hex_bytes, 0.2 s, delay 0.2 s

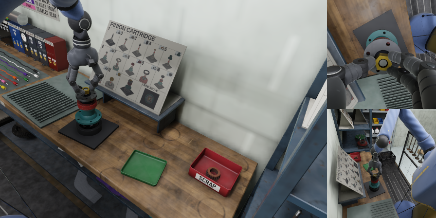R -259 515 808, 0 100 0, -83 0 -55, 21, tips 0 -22 176, 15 21 177, -15 20 177. Base. Camera 744, 6 59 81, 99 -11 0

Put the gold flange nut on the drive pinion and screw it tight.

8017FD80280980FC61F65800800800800800800800800800800800800
